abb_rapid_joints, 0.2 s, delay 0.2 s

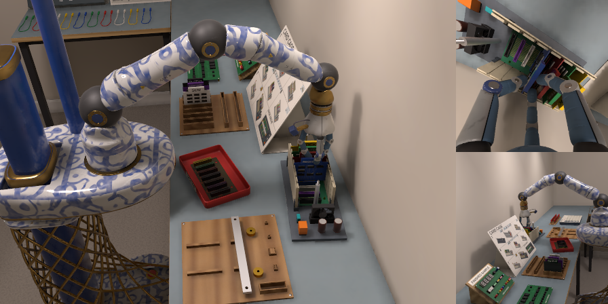R joints 3 53 7 68 -12 62 -78, 640 -20 119, -3 -9 -100, 8 99 -10, 19, tips 0 -17 146, 16 8 147, -15 9 147. Torso joints 576. Base. Camera 320 -1063 1003, 5 78 -63, 100 -9 -3
MoveAbsJ [3.2,53.1,6.6,67.8,-12.1,61.6,-78.4], vmax, fine, tool0;
g_MoveTo 19.0;
Set_thumb [0.0,-17.4,146.4];
Set_index [15.8,7.8,146.7];
Set_middle [-15.1,9.0,146.8];
Set_torso [575.8];
Set_base [0.0,0.0,0.0];

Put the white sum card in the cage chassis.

MoveAbsJ [1.7,47.7,7.3,72.3,-11.4,62.7,-76.4], vmax, fine, tool0;
g_MoveTo 20.5;
Set_thumb [0.0,-17.9,146.4];
Set_index [16.8,10.2,146.7];
Set_middle [-16.0,8.8,146.8];
